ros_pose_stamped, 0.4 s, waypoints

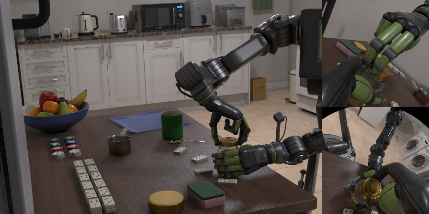R 509 -256 100, 0 1 -100, -43 90 1, 49, tips 11 14 124, 24 80 125, 6 78 125, -10 43 56, -22 41 51. L 507 -286 48, 1 -98 -20, -99 1 -13, 44, tips 14 -10 126, 21 -73 123, 4 -66 125, -13 -72 122, -28 -79 109. Camera 1690 157 507, -86 -46 -24, -46 89 -4
right_pose: {position: {x: 0.5093, y: -0.2560, z: 0.1004}, orientation: {x: -0.222, y: 0.975, z: 0.006, w: 0.003}}
right_gripper: {position: 0.0494}
right_thumb: {thumb_x: 0.0113, thumb_y: 0.0144, thumb_z: 0.1241}
right_index: {index_x: 0.0241, index_y: 0.0797, index_z: 0.1254}
right_middle: {middle_x: 0.0065, middle_y: 0.0779, middle_z: 0.1253}
right_ring: {ring_x: -0.0101, ring_y: 0.0428, ring_z: 0.0557}
right_little: {little_x: -0.0218, little_y: 0.0414, little_z: 0.0511}
left_pose: {position: {x: 0.5065, y: -0.2858, z: 0.0482}, orientation: {x: 0.513, y: -0.579, z: 0.480, w: 0.414}}
left_gripper: {position: 0.0441}
left_thumb: {thumb_x: 0.0137, thumb_y: -0.0102, thumb_z: 0.1261}
left_index: {index_x: 0.0213, index_y: -0.0728, index_z: 0.1235}
left_middle: {middle_x: 0.0040, middle_y: -0.0658, middle_z: 0.1250}
left_ring: {ring_x: -0.0125, ring_y: -0.0723, ring_z: 0.1215}
left_little: {little_x: -0.0278, little_y: -0.0785, little_z: 0.1087}

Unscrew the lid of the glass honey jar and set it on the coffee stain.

right_pose: {position: {x: 0.5096, y: -0.2565, z: 0.1002}, orientation: {x: -0.226, y: 0.974, z: 0.007, w: 0.003}}
right_gripper: {position: 0.0344}
right_thumb: {thumb_x: 0.0200, thumb_y: 0.0516, thumb_z: 0.1140}
right_index: {index_x: 0.0219, index_y: 0.0580, index_z: 0.1213}
right_middle: {middle_x: 0.0063, middle_y: 0.0573, middle_z: 0.1192}
right_ring: {ring_x: -0.0102, ring_y: 0.0432, ring_z: 0.0554}
right_little: {little_x: -0.0212, little_y: 0.0406, little_z: 0.0516}
left_pose: {position: {x: 0.5082, y: -0.2830, z: 0.0473}, orientation: {x: 0.514, y: -0.576, z: 0.479, w: 0.418}}
left_gripper: {position: 0.0285}
left_thumb: {thumb_x: 0.0117, thumb_y: -0.0432, thumb_z: 0.1221}
left_index: {index_x: 0.0203, index_y: -0.0571, index_z: 0.1207}
left_middle: {middle_x: 0.0050, middle_y: -0.0547, middle_z: 0.1210}
left_ring: {ring_x: -0.0122, ring_y: -0.0658, ring_z: 0.1196}
left_little: {little_x: -0.0263, little_y: -0.0721, little_z: 0.1088}
